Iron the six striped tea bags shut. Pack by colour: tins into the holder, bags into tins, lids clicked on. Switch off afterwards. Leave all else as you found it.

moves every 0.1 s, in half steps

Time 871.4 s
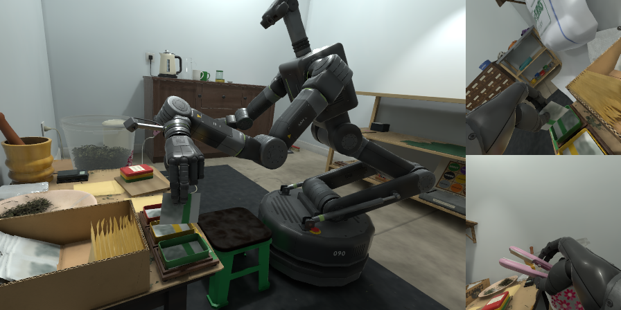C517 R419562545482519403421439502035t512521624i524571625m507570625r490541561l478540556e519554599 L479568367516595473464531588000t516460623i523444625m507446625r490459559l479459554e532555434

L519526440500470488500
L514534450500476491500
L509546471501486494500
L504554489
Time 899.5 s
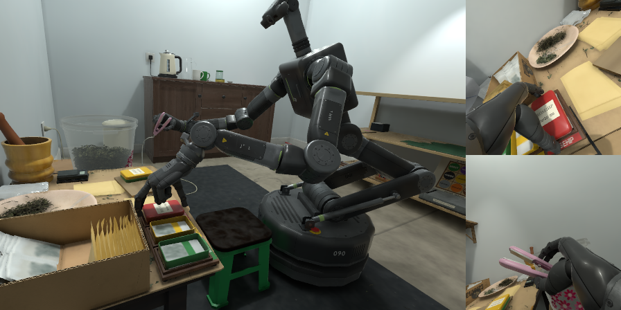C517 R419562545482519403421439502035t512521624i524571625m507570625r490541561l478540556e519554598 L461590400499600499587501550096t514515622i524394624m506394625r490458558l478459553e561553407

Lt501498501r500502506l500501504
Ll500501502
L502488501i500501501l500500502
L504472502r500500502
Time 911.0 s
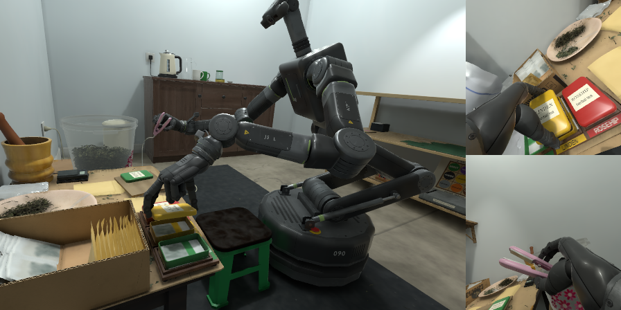C517 R419562545482519403421439502035t512521624i524571625m507570625r490541561l478540556e519554598 L472582383495599487586510549096t515509624i524396625m506397626r490457556l478458551e574543395

L506536501503496504500
L504530502
L503520499
L503510495502500501500
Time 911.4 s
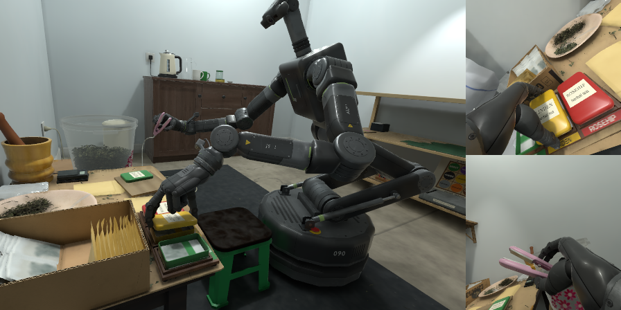C517 R419562545482519403421439502035t512521624i524571625m507570625r490541561l478540556e519554598 L472588383494599489585511551096t515509624i524396625m506397626r490457556l478458551e576545397

L504504493505500503500
L504502493511500506500
L503504495512500507500
L499504497
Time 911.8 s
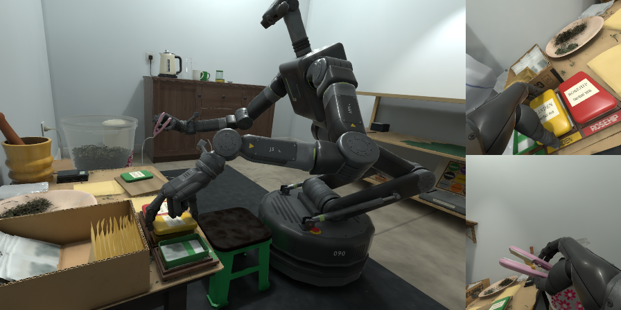C517 R419562545482519403421439502035t512521624i524571625m507570625r490541561l478540556e519554598 L473589382491599494585511552096t515509624i524396625m506397626r490457556l478458551e578545396

L496502498
L496500500
L496502500502500496500
L496506498504500493500
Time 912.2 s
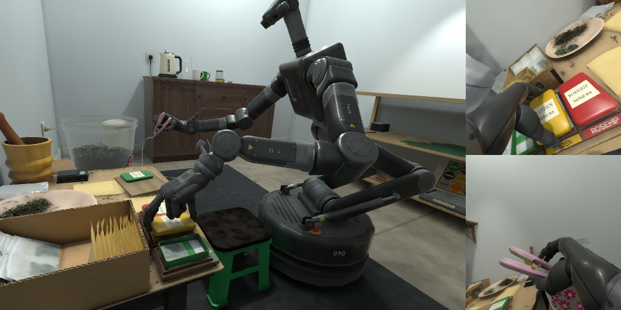C517 R419562545482519403421439502035t512521624i524571625m507570625r490541561l478540556e519554598 L472589382491600496585509552096t515509624i524396625m506397626r490457556l478458551e576545396

L496508498505500491500
L498508499505500491500
L500506500504500493500
hold
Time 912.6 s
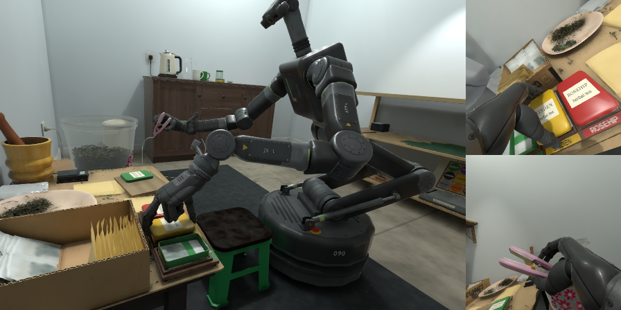C517 R419562545482519403421439502035t512521624i524571625m507570625r490541561l478540556e519554598 L472591382497600500586502552096t515509624i524396625m506398626r490457556l478458551e573544396

hold
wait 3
Lt499485503i500506502m500507500
L502504501t499476504i500510503m500511500r500500501
L502510501t500461503i499518504m500519500
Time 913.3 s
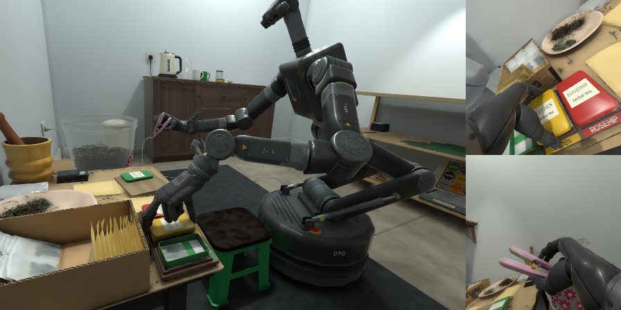C517 R419562545482519403421439502035t512521624i524571625m507570625r490541561l478540556e519554598 L472591382498600500586502552096t514509624i524396625m506397626r490457556l478458551e573544396

L500514500t501454501i499521504m500522499
L502518501t502454501i499522504m499523499
L502522501i499521504r500500499
L503526499
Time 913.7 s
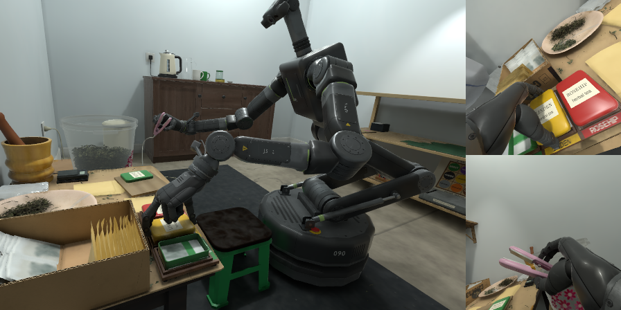C517 R419562545482519403421439502035t512521624i524571625m507570625r490541561l478540556e519554598 L471591382497600500585503552096t514509624i524397625m506398626r490457557l478458551e573545397

L503526499
L503526499t503451501m500521500
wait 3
L502526501
hold
hold
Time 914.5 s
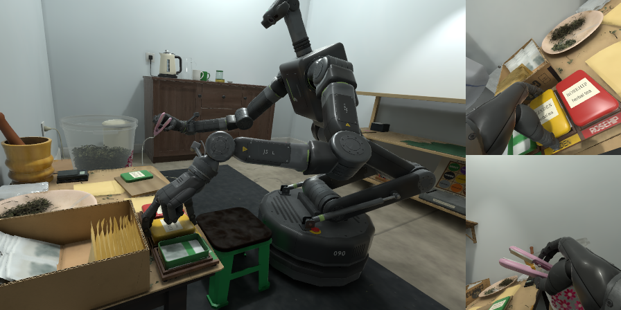C517 R419562545482519403421439502035t512521624i524571625m507570625r490541561l478540556e519554598 L471592382497600500586503552096t513510624i524397625m507399626r490457556l478458551e573545397

L504518500
L504510500
L503504499
L502496501t502461503i499517504m499517500
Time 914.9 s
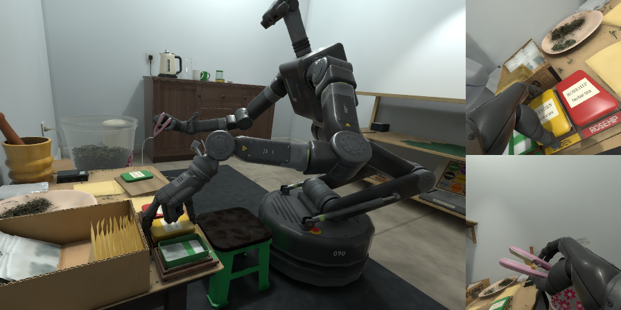C517 R418562545482519403421439502035t512521624i524571625m507570625r490541561l478540556e519554598 L472591382497600500586502552096t514509624i524397625m507398626r490457556l478458551e573545396

L502496501t500486503i500506502m500507501
Lt500501500i500501500m500501500
Lt500502500i500499500m500499500
Lt500501500m500498500
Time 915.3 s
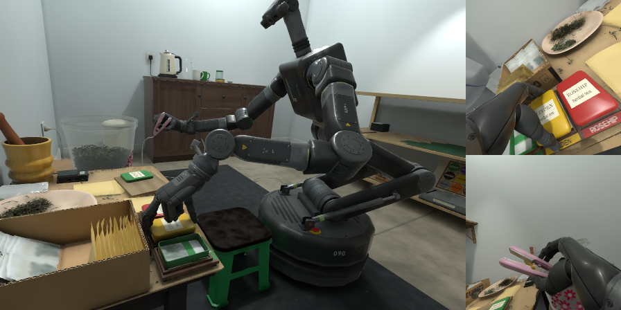C517 R418562545482519403421439502035t512521624i524571625m507570625r490541561l478540556e519554598 L472591382498600500586502552096t513512623i524397625m507398626r490457556l478458551e573544396

Lt500501500
L502500501m500498500
L502488501
L504472502
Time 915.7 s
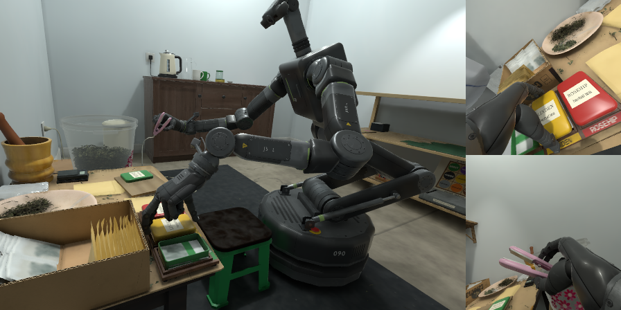C517 R419562545482519403421439502035t512521624i524571625m507570625r490541561l478540556e519554598 L472589382498600500586502552096t513513622i524396625m507395626r490457556l478458551e573544396

L508446507r500500501l500500501
L514426512t501500500i500498499r500500503l500501501
L508422518500498500500t501499500m500499499r500501504l501502505
L495430525r500502507l500501503
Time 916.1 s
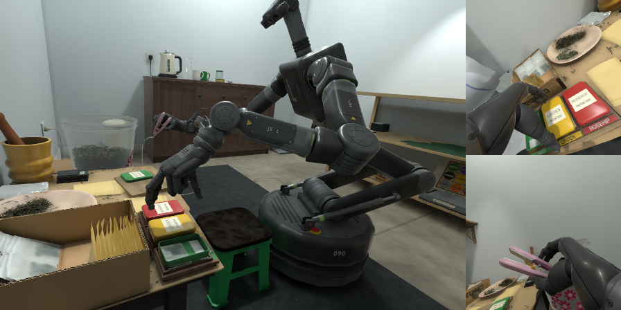C517 R419562545482519403421439502035t512521624i524571625m507570625r490541561l478540556e519554598 L473574385497600500585503553096t514513622i524398626m507395626r490458559l479460554e574539392

L476454544501498498500l500501502
L461480567501496498500t501499501r499500503l500500502
L447504587500494500500r500500502
L442516596500494500500r500500502
